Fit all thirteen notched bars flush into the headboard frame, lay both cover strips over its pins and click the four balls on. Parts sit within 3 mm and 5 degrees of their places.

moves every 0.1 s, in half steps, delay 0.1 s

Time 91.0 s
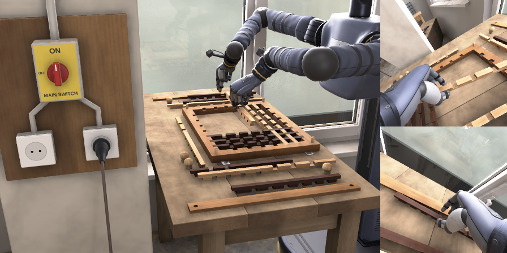C522 R536637708486599498486500599010t515529624i515565625m507543574r490540566l479539560e588565747 L549626609496598522599501515002t515466624i516443625m506455563r490458556l478458551e589567524

L558538493
L534538498499502497500
L514532498
L504518500
hold
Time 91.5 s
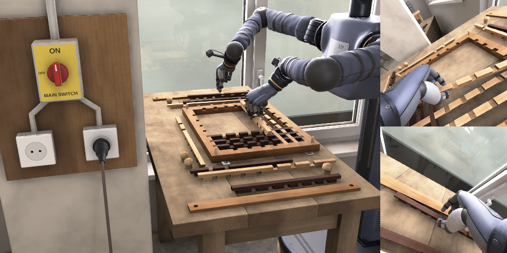C522 R536637708486599498486500599010t515529624i515565625m507543574r490540566l479539560e588565747 L561634608497598521599500514002t515466624i516443625m506455563r490458556l478458551e591574521

L500500500
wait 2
R501508498t500501500i500498499 L498506499493500501500
R501514498t501505499i501494498m500500499r500500499l500500499 L498512499488500501500
R501518498t500502500i500498500m499500501l500499500 L499512502487500501500
R500518500t501506499i501494499m500500499r500500498l500500499 L499508502487498499500e482490525
